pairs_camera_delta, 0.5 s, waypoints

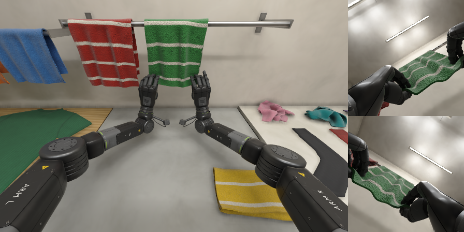R 88 -172 591, -19 -89 42, -5 -42 -91, 4, tips 16 33 125, 21 52 126, 4 53 126, -13 50 122, -28 90 109. L -80 -172 586, 20 -88 42, -5 42 91, 3, tips 15 -36 125, 21 -55 125, 4 -53 126, -13 -52 122, -28 -52 109. Base. Head 0 30. Camera 680, 0 -80 -60

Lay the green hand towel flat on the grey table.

R: position x=+0 y=+2 z=+3 grip=-4 thumb thumb_x=+3 thumb_y=+32 thumb_z=-13 index index_x=-2 index_y=-20 index_z=-9 middle middle_x=+1 middle_y=-12 middle_z=-5 ring ring_x=+0 ring_y=-3 ring_z=+0 little little_x=+1 little_y=-1 little_z=+0 | L: position x=+0 y=+1 z=+3 rotation rx=-0.1 ry=+0.0 rz=+0.0 grip=-3 thumb thumb_x=+0 thumb_y=-12 thumb_z=-3 index index_x=+0 index_y=+11 index_z=-2 middle middle_x=+0 middle_y=+9 middle_z=-2 ring ring_x=+0 ring_y=+5 ring_z=+0 little little_x=+0 little_y=+3 little_z=+0 | base forward=+0 left=+0 turn_left=+0.0
